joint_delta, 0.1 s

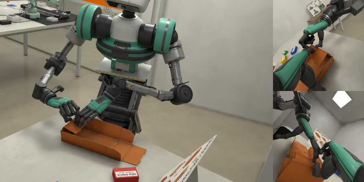R joints 14 31 -16 96 106 -53 -78, 485 -82 84, 25 64 -73, 26 68 68, 17, tips 18 25 105, 17 71 107, 7 43 74, -10 40 65, -22 40 59. L joints 31 29 -55 119 19 -68 34, 411 -30 53, 2 -12 -99, -85 53 -8, 96, tips 15 36 107, 23 -130 107, 6 -131 108, -13 -130 105, -30 -124 84. Torso joints 242. Base. Camera 1561 338 772, -90 -14 -41, -21 97 14

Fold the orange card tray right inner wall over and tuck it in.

R500493497492500499491510t498493503i499504502m500500500r500500501l500500500 L559494515483619418443500t501499500i499501500m500502500r500499499l500499499 B500500500
